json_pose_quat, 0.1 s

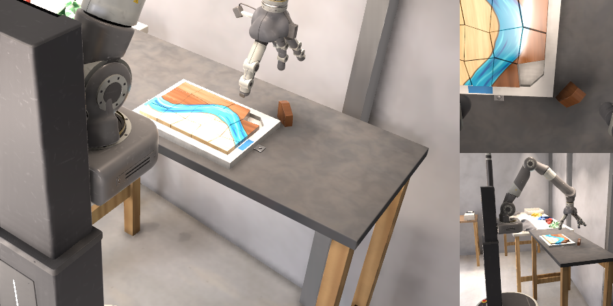R 560 -92 154, 0 0 -100, 100 -2 0, 145, tips 0 -86 177, 30 124 157, 0 83 179, -30 125 157. Base. Camera -679 -729 926, 70 40 -59, 55 -83 9
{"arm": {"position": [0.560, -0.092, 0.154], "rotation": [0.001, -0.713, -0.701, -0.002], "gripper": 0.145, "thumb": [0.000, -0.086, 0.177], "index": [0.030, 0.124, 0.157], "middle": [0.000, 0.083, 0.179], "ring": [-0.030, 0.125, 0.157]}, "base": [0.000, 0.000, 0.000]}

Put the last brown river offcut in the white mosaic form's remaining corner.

{"arm": {"position": [0.563, -0.094, 0.152], "rotation": [0.000, -0.740, -0.672, 0.003], "gripper": 0.128, "thumb": [0.000, -0.076, 0.176], "middle": [0.000, 0.073, 0.178], "ring": [-0.030, 0.124, 0.157]}}
